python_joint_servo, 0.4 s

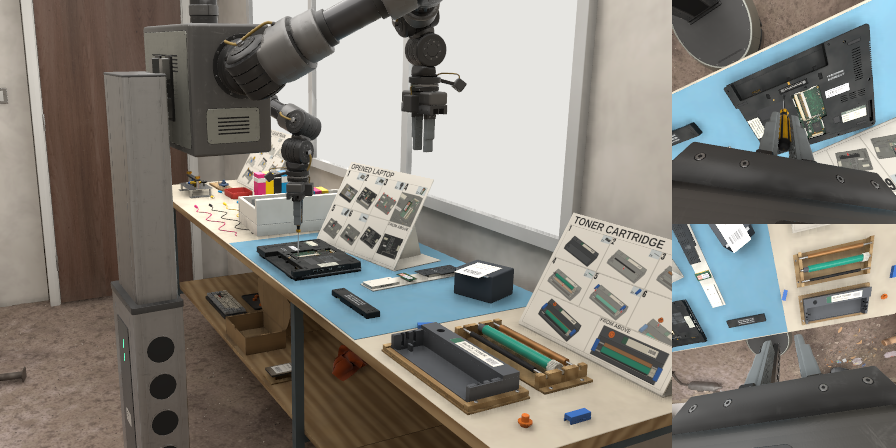R joints 128 40 -124 123 -69 20 -12, 449 -291 1242, 0 0 -100, -1 -100 0, 30. L joints 72 42 -103 111 -71 -22 119, 413 280 953, 0 0 -100, 61 79 0, 14. Torso joints 931. Base. Camera -498 -1609 1457, 47 85 -24, 88 -48 0
right.servo_j([2.237, 0.699, -2.158, 2.145, -1.197, 0.346, -0.204])
right.gripper.move(0.030)
left.servo_j([1.249, 0.737, -1.793, 1.944, -1.242, -0.382, 2.083])
left.gripper.move(0.014)
torso.move(0.931)
base.move(0.000, 0.000, 0.000)

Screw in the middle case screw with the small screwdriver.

right.servo_j([2.236, 0.697, -2.158, 2.141, -1.197, 0.348, -0.205])
left.servo_j([1.263, 0.731, -1.825, 1.946, -1.219, -0.382, 1.465])
left.gripper.move(0.000)
